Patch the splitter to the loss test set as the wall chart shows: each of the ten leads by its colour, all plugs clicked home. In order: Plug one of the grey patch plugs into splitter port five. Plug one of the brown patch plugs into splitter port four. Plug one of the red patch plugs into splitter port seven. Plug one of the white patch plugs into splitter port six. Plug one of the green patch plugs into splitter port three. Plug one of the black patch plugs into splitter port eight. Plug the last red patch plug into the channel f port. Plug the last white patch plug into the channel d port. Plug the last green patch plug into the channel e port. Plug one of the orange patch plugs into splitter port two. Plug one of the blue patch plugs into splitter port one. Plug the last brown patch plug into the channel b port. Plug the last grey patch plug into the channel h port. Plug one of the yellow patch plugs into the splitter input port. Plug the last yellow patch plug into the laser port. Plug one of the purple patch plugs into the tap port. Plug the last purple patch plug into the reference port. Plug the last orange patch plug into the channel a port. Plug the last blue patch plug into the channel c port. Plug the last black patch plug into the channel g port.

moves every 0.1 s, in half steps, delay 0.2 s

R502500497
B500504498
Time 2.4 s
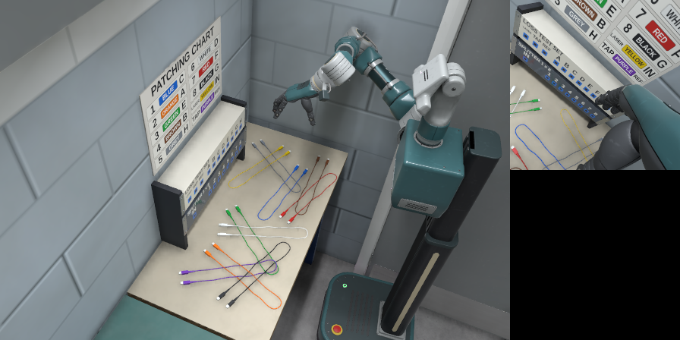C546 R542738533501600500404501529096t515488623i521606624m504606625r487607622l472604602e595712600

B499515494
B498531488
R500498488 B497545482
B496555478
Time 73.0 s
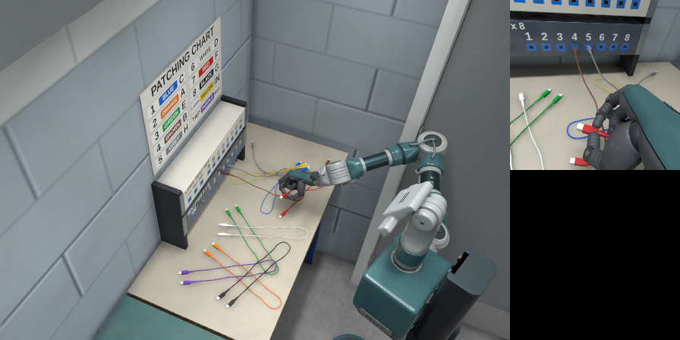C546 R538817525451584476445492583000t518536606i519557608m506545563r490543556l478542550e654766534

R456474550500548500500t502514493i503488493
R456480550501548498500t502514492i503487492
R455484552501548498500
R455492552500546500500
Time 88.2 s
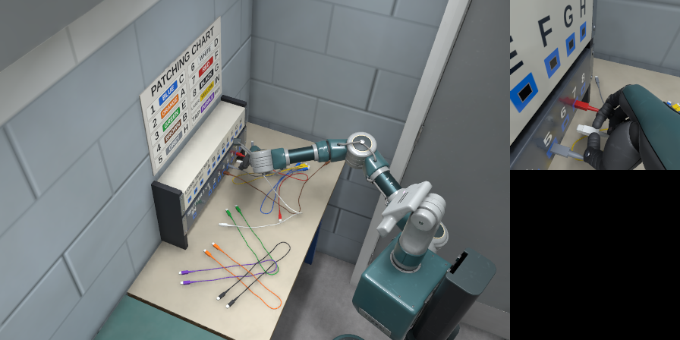C546 R502814557452585521541500591000t517535606i519556608m507545563r490543556l478542551e598764525

hold
hold
hold
R492500502501504498500
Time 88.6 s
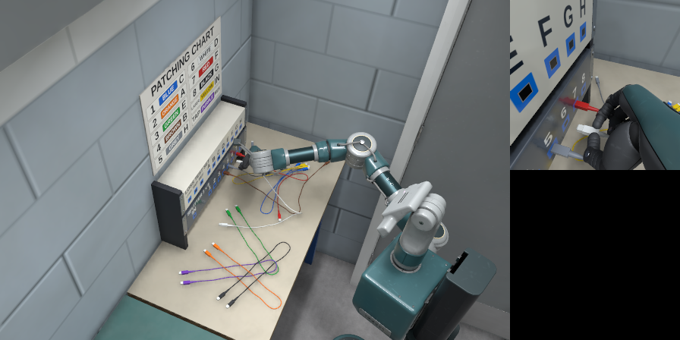C546 R502814557452585522541500591000t517535606i518556608m507545563r490543556l478542551e598764525

R485502505502506497500
R482502506502506497500
R488500504
R495500501
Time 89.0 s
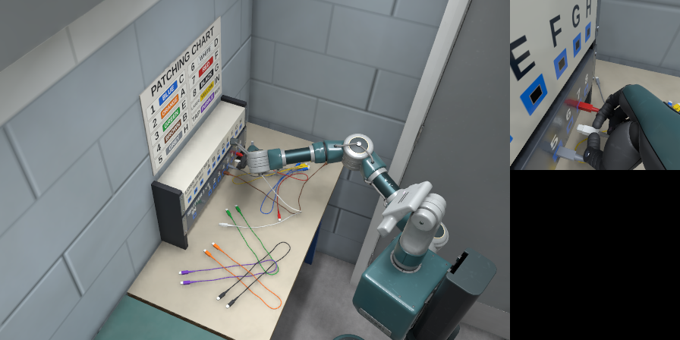C546 R500814558454586523543499590000t517535606i518556608m507545563r490543556l478542551e595764524

R498500499
hold
hold
hold
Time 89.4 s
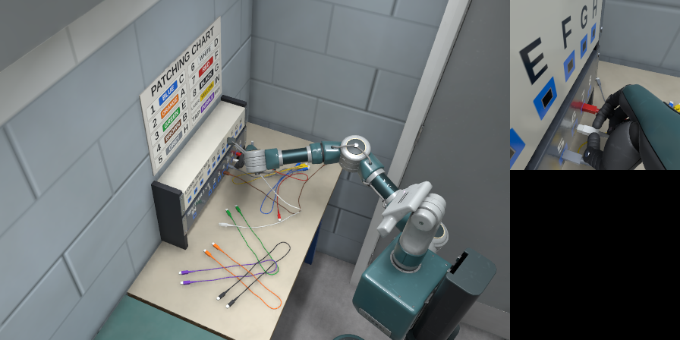C546 R499815559454586524544498590000t517535606i518556608m507545563r490543556l478542551e593765523

hold
hold
hold
hold
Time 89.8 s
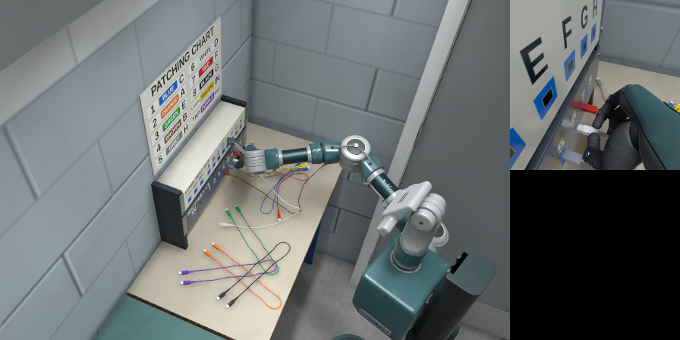C546 R499815559454586524544498590000t517535606i518556608m507545563r490543556l478542551e593765523

R498498499
R496496500
R494498499
R495498497
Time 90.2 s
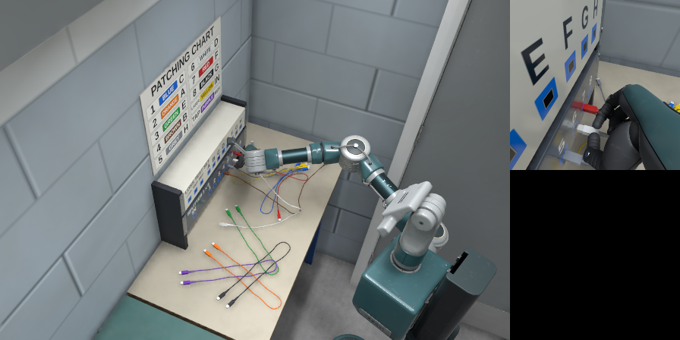C546 R499814559454586524544498590000t517535606i518556608m507545563r490543556l478542551e593765522

R497498498
R496498500
R496500500t501507497
Rt501509496i502491495
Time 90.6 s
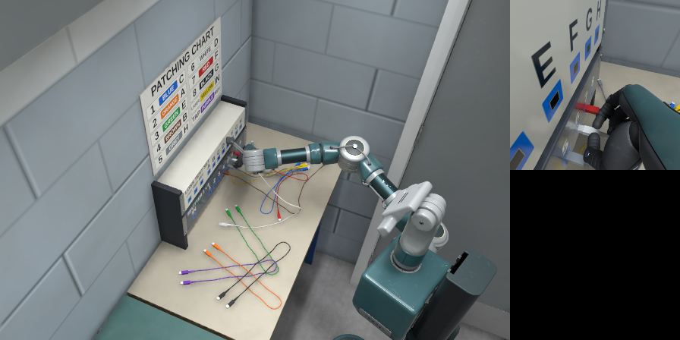C546 R498814559454586524544498590000t517535606i518556608m507545563r490543556l478542551e592765522

Rt501510495i502490494
Rt502512494i503489493
Rt502513493i503488492
Rt502514492i503486491
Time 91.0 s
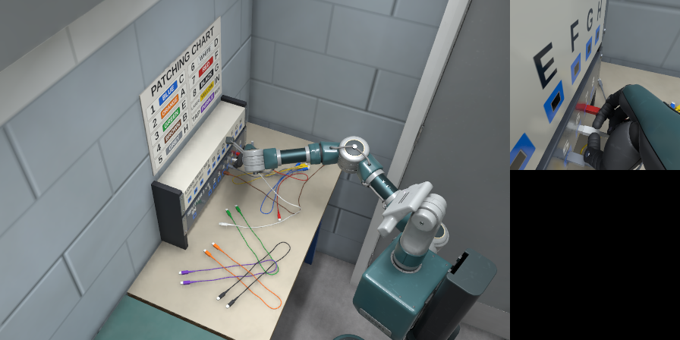C546 R498814560454586524544498590000t517535606i518556608m507545563r490543556l478542551e591765522

hold
hold
R497500498500500500500
hold
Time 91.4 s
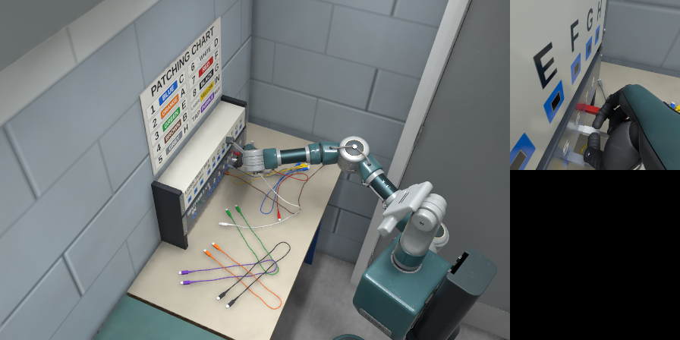C546 R498814560454586524544498590000t517535606i519556608m507545563r490543556l478542551e591765522

Rt502516491i503485490
R497500498500500500500t503521487i504481486
R495500497t503522486i504480485
R492500498500502500500
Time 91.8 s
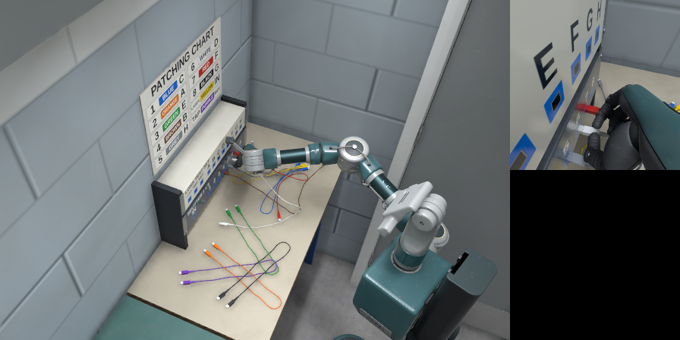C546 R498814559455586525545498589000t517535606i519556608m507545563r490543556l478542551e591765521

R490500497i505479485
R489500498500502500500
R489500498500502500500i505479484
R489500498500502500500
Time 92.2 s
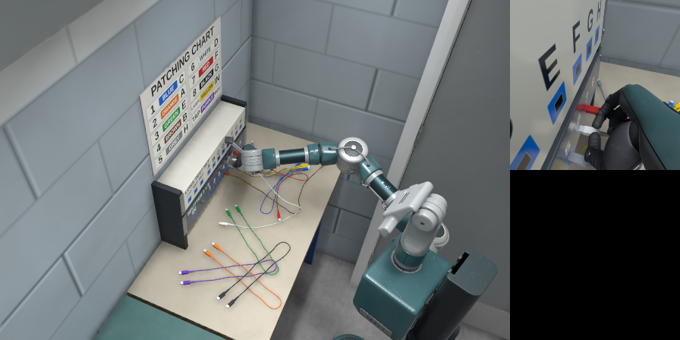C546 R497814560455586525547498588000t516536606i518556609m507545563r490543556l478542551e590765521

R489502498500502500500
R488502497
R487502499
R487502499
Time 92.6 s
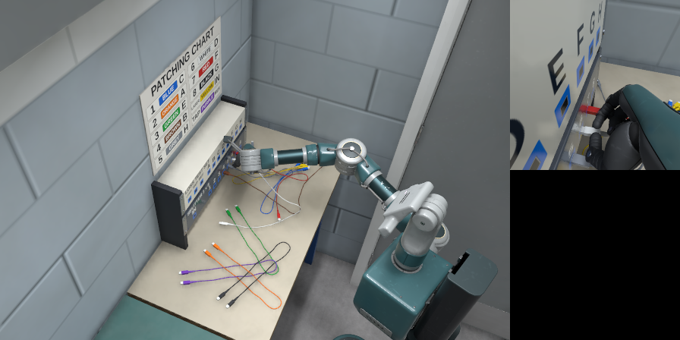C546 R497814560456586526548498587000t515536606i518556609m507545563r490543556l478542551e588766519

R488502497
hold
hold
Rt508521487
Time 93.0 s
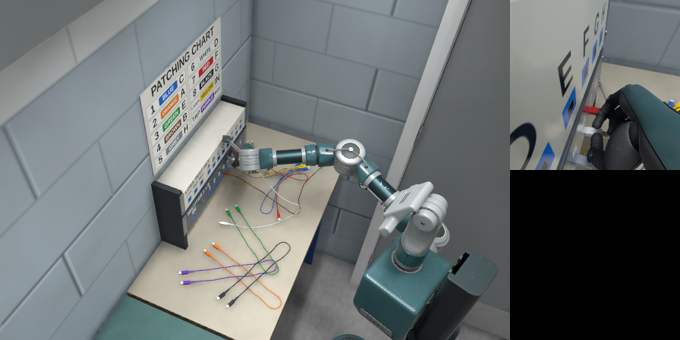C546 R496814560455586526548498588000t514537605i518557609m507545563r490543556l478542551e587766519

hold
hold
R493502496
hold
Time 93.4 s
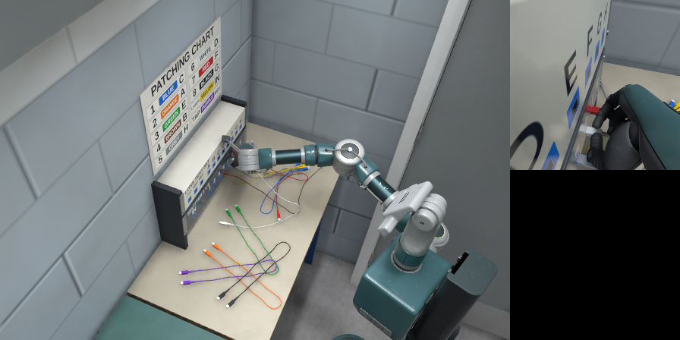C546 R495814560455586526548498588000t514537606i518557609m507545563r490543556l478542551e587766519

hold
R493502496
hold
R490502497
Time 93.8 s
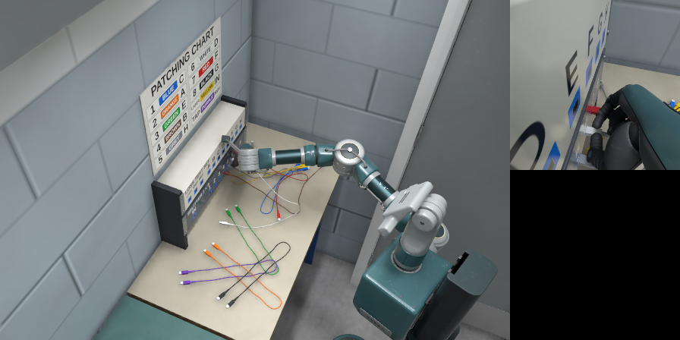C546 R495814560455586526548498588000t514536606i518557609m507545563r490543556l478542551e587766519

hold
R493502496
R496502495
R497502493
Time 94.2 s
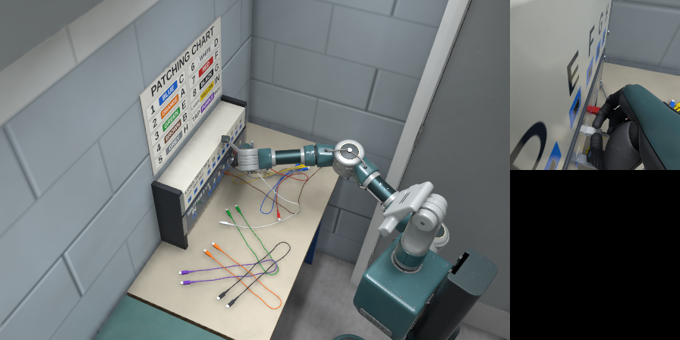C546 R495814560456586526548498588000t514536606i518557609m507545563r490543556l478542551e587766518

R499500495
R501500494500500500500
R503500495500502500500
hold
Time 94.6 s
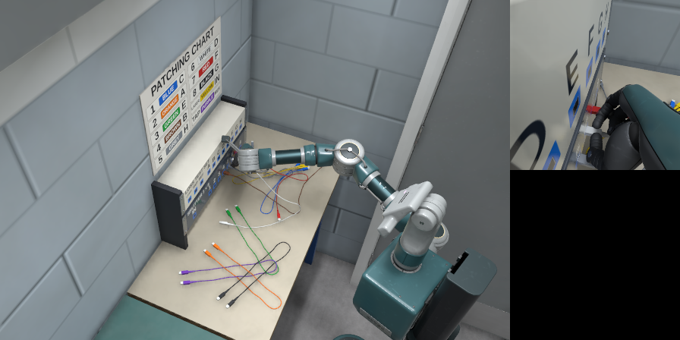C546 R495814560455586526548498588000t514536606i518557609m507545563r490543556l478542551e587766519

hold
hold
R500498496
hold
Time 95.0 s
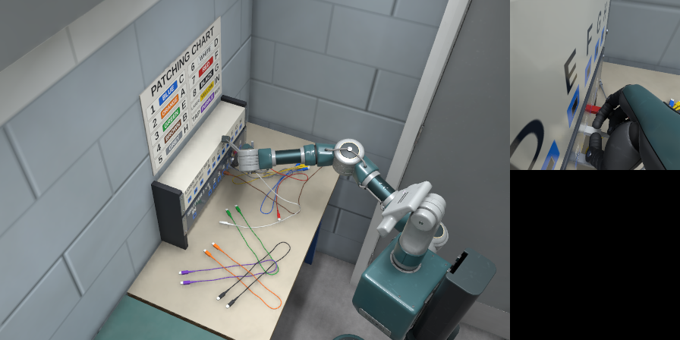C546 R495814560455586526549499587000t515536606i518556609m507545563r490543556l478542551e587766519

Rt506517491i504483488
Rt502506497i501494496
Rt500499500i500501500
Rt499498500
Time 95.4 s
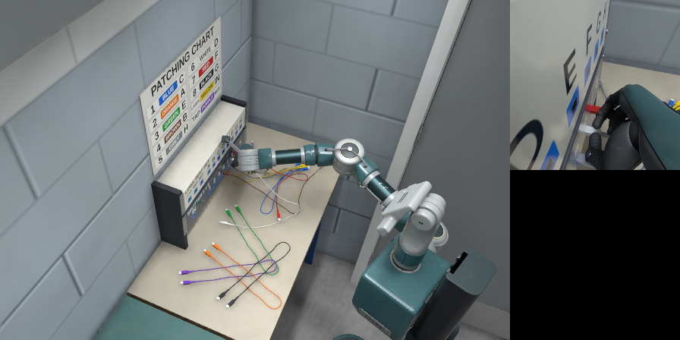C546 R496814560456586526549499587000t516536606i518556609m507545563r490543556l478542551e587766519

Ri500502500
Rt500497500i500503500
Rt500495501i500505500
Rt500494501i499505500
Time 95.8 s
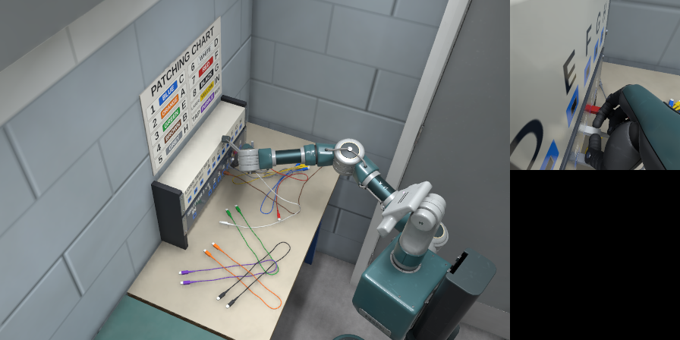C546 R496814560456586526549499587002t515535606i518558609m507545563r490543556l478542551e587766519

Rt500495500
Ri499503500
Rt499498500
Rt499499499
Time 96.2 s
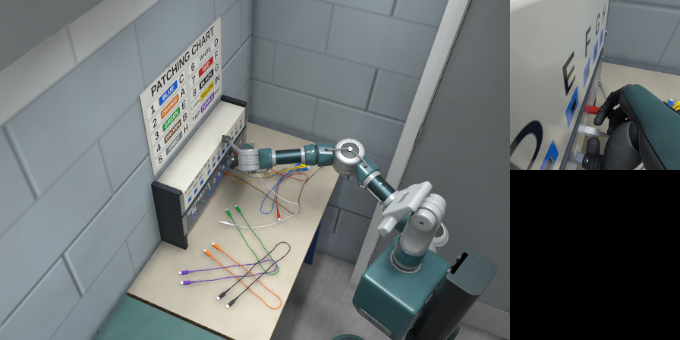C546 R496813560456586526549498587010t516529606i518563609m507545563r490543556l478542551e587766519

Rt499499500
Rt499500500i500500501
R502498497
R511484490i500499500
R520468479502502501500t499501500
R525464454502510501500t501502500m500499503r500498502l500499502
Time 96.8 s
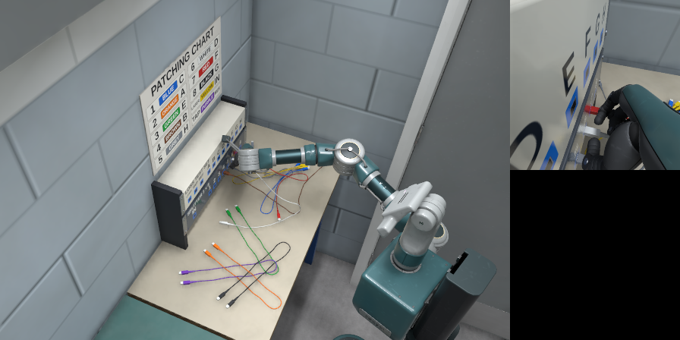C546 R496813560456586526549498587011t515529606i517564609m507545563r490543556l478542551e588765520

R525474428503522499500t502503501i500499499m500499507r500499504l500499503
R515496406505532499500m500498507r500497505l501498505
R507514396505538499500m500500506r500499506l500499503
R505534395505538499500t501501500m500500505l501498504
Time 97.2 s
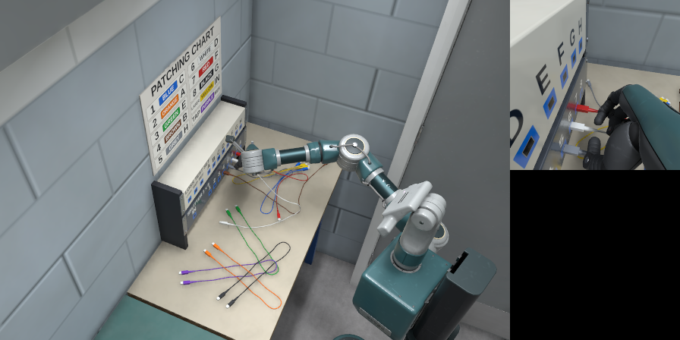C546 R501807549458585532558497581007t516531606i518563608m507544568r490541559l478541553e587761517

R506546401507538497500r500500504e435524445
R508558406505536496500l501499503
R505562414504534498500r500500502
R504570435502524497500
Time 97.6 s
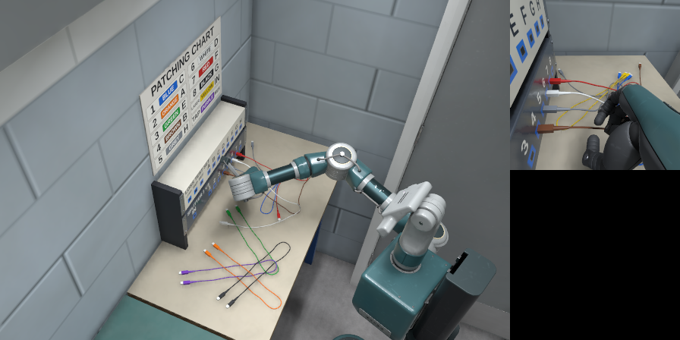C546 R503815529470583546578493563006t517532606i518562608m507543574r490540564l479539558e574765507

R503572460501516498500
R504562481
R501544494500502500500e494538494
R501520498
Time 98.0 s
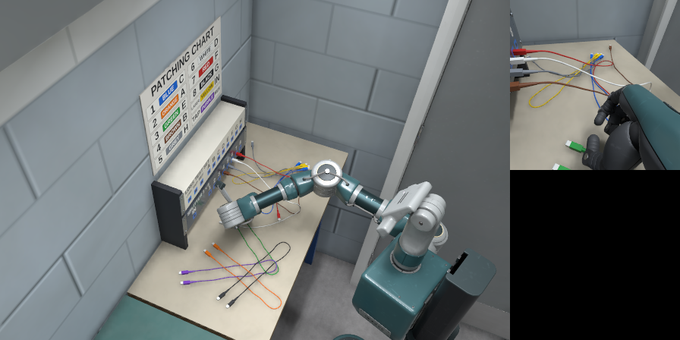C546 R504829517479583552587491549006t517532606i518562608m507543574r490540566l479539559e568775500

R501506498
hold
hold
hold
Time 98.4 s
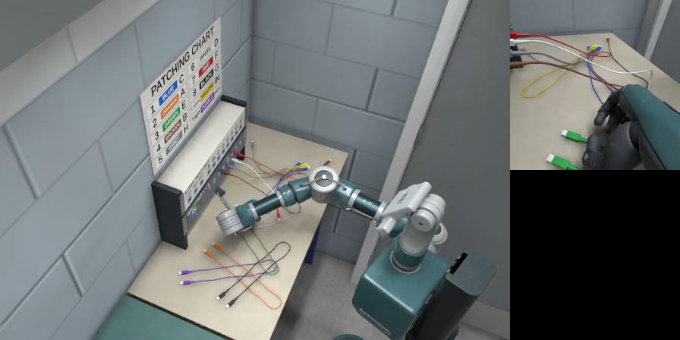C546 R504833517479583552587491549006t517532606i518562608m507543574r490540566l479539559e567778500

hold
R503500499
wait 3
R490512517500496500500
R479526534500492500500
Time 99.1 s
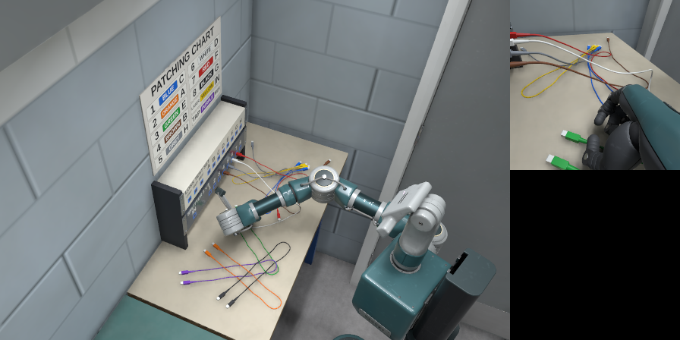C546 R504834517479583552587491549006t517532606i518562608m507543574r490540566l479539559e568778501

R483536532
R491534515502496501500e506556501
R497520505
Rt499498502
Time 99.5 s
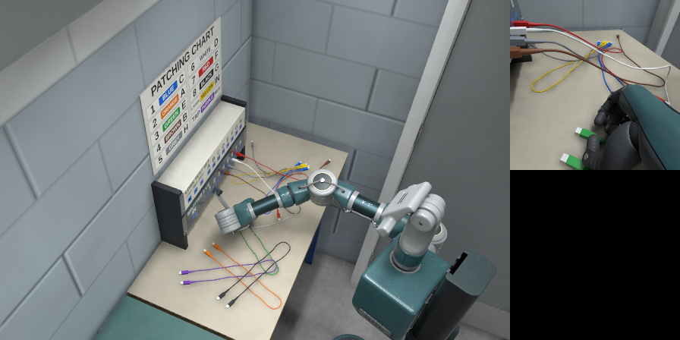C546 R500839523477583551584491553004t518534605i518562608m507543574r490540566l479539559e567784500

R501512503500500500500t498497502
Rt498496503
hold
Rt497495504
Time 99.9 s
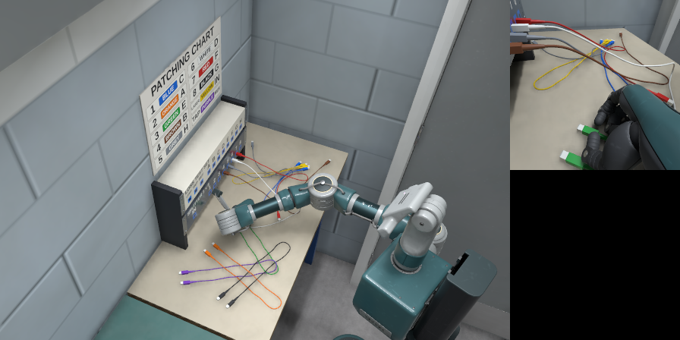C546 R500840523476583551584492553003t519535603i518562608m507543574r490540566l479539559e568786500

hold
R503504499t496495505
R502498497500500500500t496494505
R499496497
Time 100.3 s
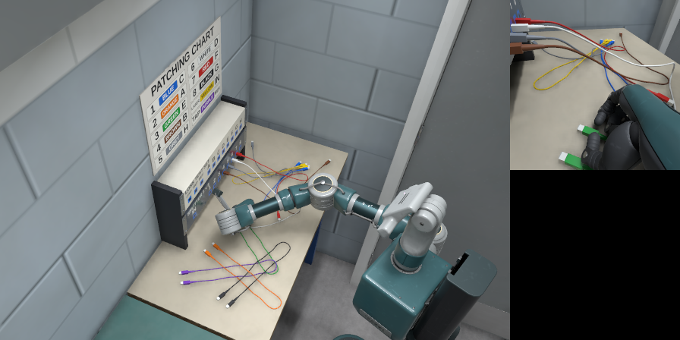C546 R500840523476583551584492553005t518534604i518562608m507543574r490540566l479539559e568786500

R497498498t497495505
R497504501t498496504
R500508500t500500501
R501512498t501501499
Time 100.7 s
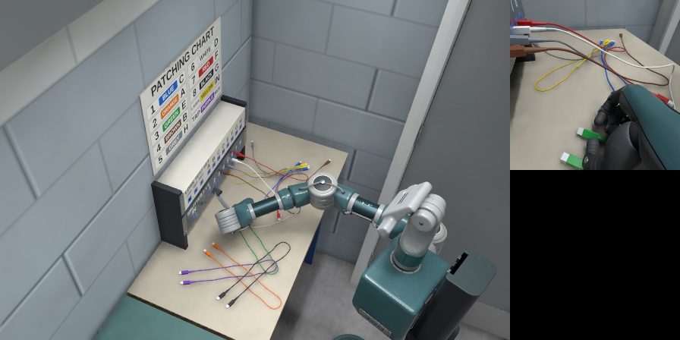C546 R500839523476583551584492553009t515529609i518562608m507543574r490540566l479539559e568786500

R501514498499500497500t501502498
R500514500t501502498
hold
Rt500501499
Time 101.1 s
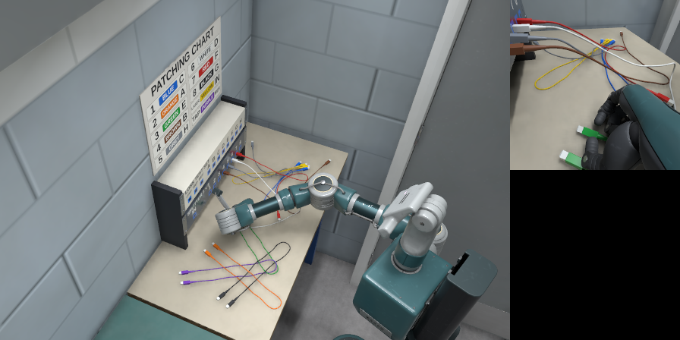C546 R500840523475583550584492554008t517530608i518562608m507543574r490540566l479539559e568786500

Rt499501500
hold
hold
hold
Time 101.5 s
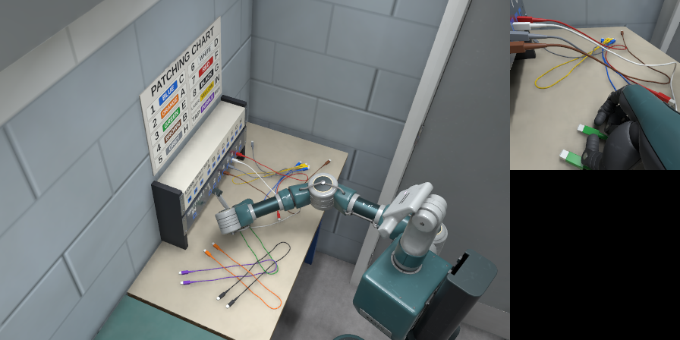C546 R499840523475583550584493554005t518533606i518562608m507543574r490540566l479539559e568786500

hold
Rt498498501
hold
hold
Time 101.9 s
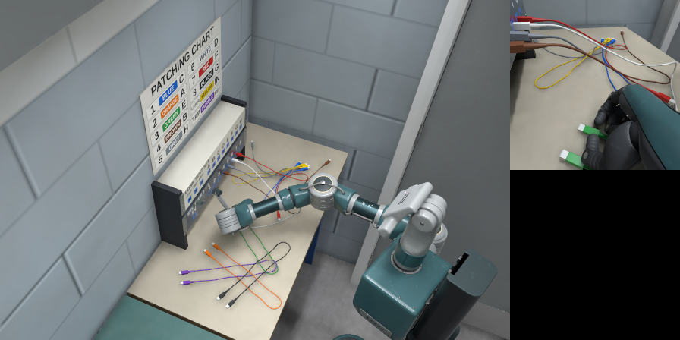C546 R499840523475583550584493554005t518533606i518562608m507543574r490540566l479539559e568786500

R501506498
R500500496500500500500t498498500
R500496496
hold
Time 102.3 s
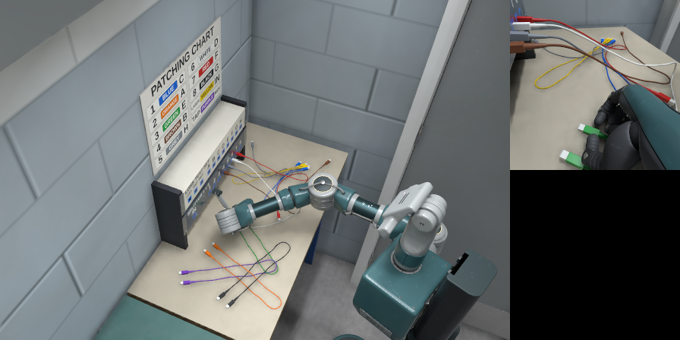C546 R499840523475583550584493554005t518533606i518562608m507543574r490540566l479539559e568786500

Rt499498501
hold
hold
Rt500501500
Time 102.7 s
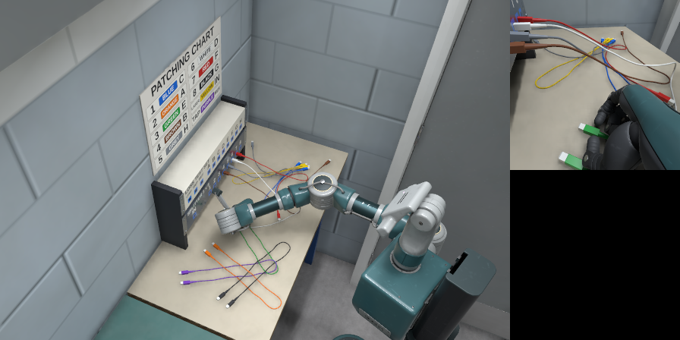C546 R499840523475583550584493554008t516531607i518562608m507543574r490540566l479539559e568786501

Rt501501500
Rt501502500i500497500
Rt501505500i501495500
Ri501495500
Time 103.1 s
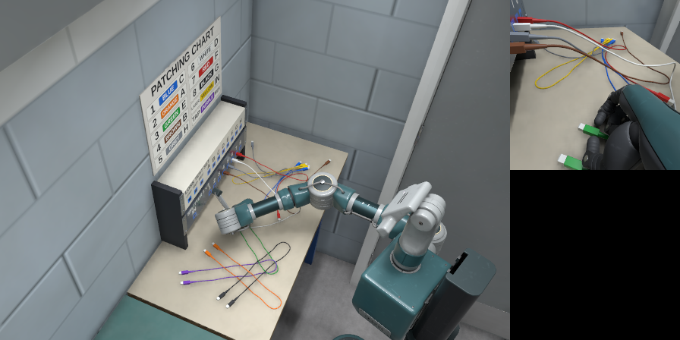C546 R499840523475583550584493554007t517531607i518562608m507543574r490540566l479539559e568786500

Ri501494499
Rt500502499i500495499
Rt500500499i500497500
Rt500500498i500498498
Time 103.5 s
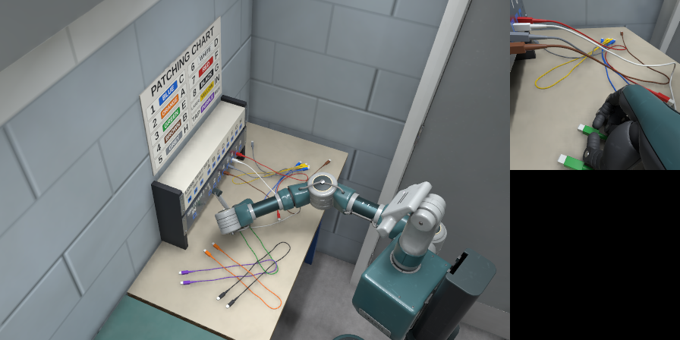C546 R499840523475583550584493554000t517535607i519556608m507543574r490540566l479539559e568786500

Rt501503497i501496497m500500497r500500497l500501498
Rl501500497
Rt501505498i501495498m500500497r500500497l501500497
Rt500505498m500500497r500500497l501501498
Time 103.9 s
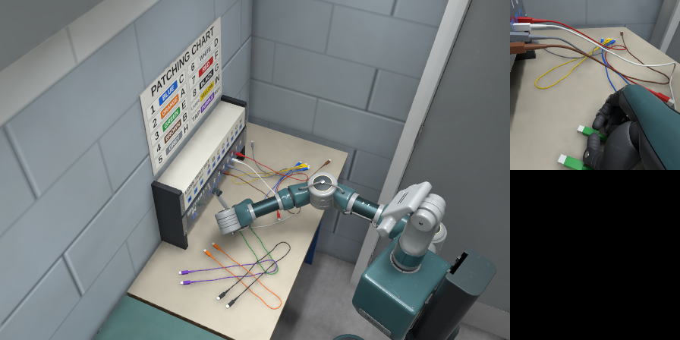C546 R499840523475583550584493554000t518534606i519555608m507543572r490540564l479539558e568786500

Rm500500497r500500497l500500498
Rm500500497r500500497l500500498
Ri501495497m500500497r500500497l500500498
R504492500t501506497i501494497m500500497l500501498
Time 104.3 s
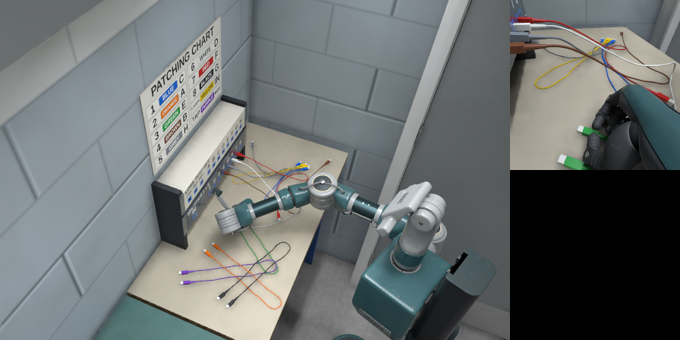C546 R499840523475583550584493554000t518534606i519555608m507543568r490540560l479539555e568786500

R508486502500502500500t501507497i501493497m500500497r500501498l500501498
R512490507500504500500
R515500509500504500500m500501498r500501498l500501499
R512510507
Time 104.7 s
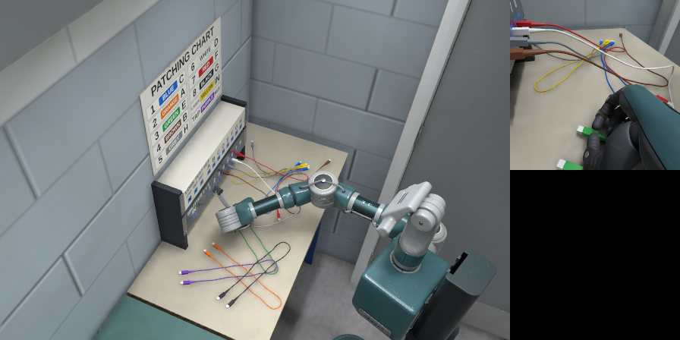C546 R501838524476583550585493553000t518534607i519555609m507543564r490541558l479540552e569785502

R505516503500502500500
R501512498m500501499r499501499l500501499
hold
R501506498
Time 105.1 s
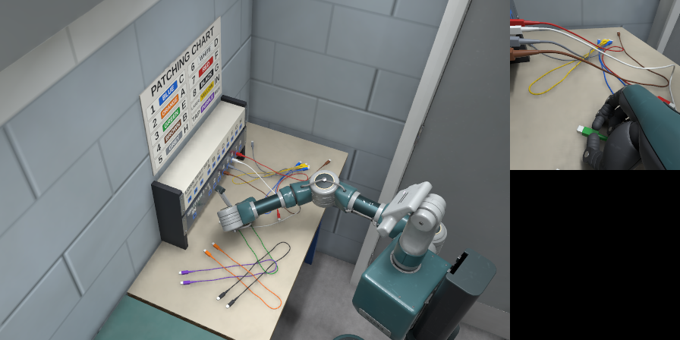C546 R502840525477583551586493551000t518534607i519555609m507544563r490541556l478541552e569786503

hold
R501500498500500500500
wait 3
Rt500506497i501494496r500501500
Rt500503499i501497498
Rt500499500i500501500r500499500
Rr500499500
Rt500498500i499502500
Rt500497500i499503500
Rt500496500i499504500
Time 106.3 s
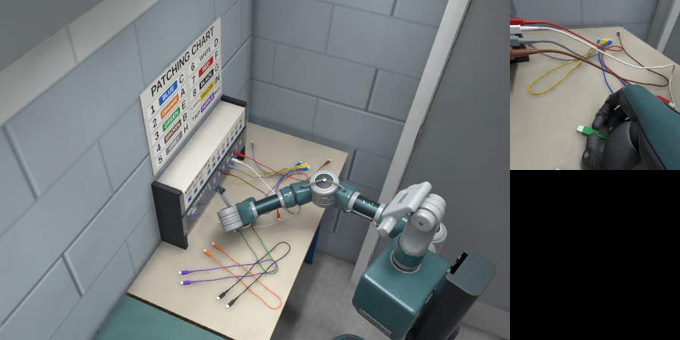C546 R502840525477583551586493551002t518533606i519555608m507545562r490541556l478542551e569786503

Rt500498500i500505500m500499504r500499502l500498503
Rt500501500m500498507r500499506l500499503
R501500498m499499508r500499505l501498506
R501504498m499500506l501500504
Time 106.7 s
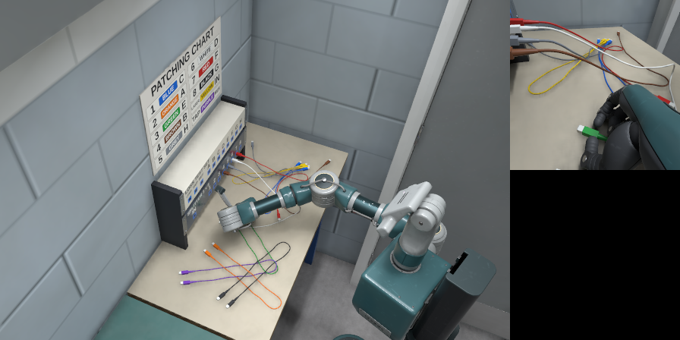C546 R502840525477583551586493551008t518530606i518561608m507544566r490540558l478541553e569786503

R501506498m500500505r500501504l500500503
Rm500500503l500500502
Rt499501500
Rr500500502
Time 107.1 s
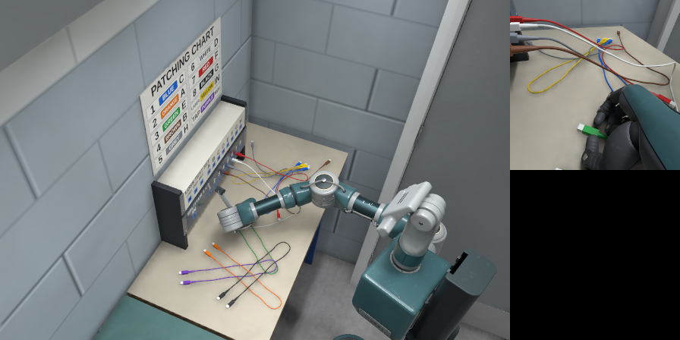C546 R502841525477583551586493551006t518532606i518562608m506543573r490541564l478540557e569786503

Rl500499501
Rr500499501
R501502498
Rl501500501
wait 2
Rt499499501
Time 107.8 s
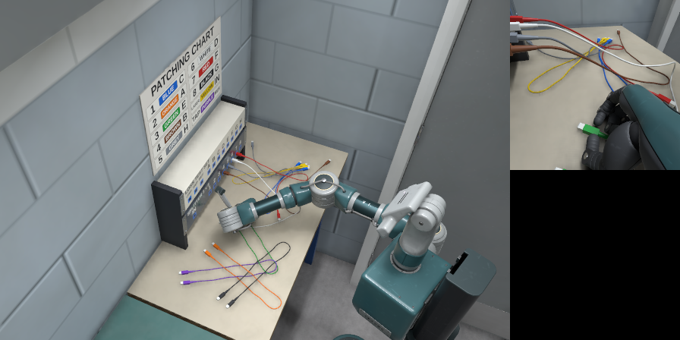C546 R502841525477583551586493551005t518533606i518562608m506544574r490540566l479539560e569786502

R501504498
hold
R501502498t498499501
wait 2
Rt499503501i500495500m500500501
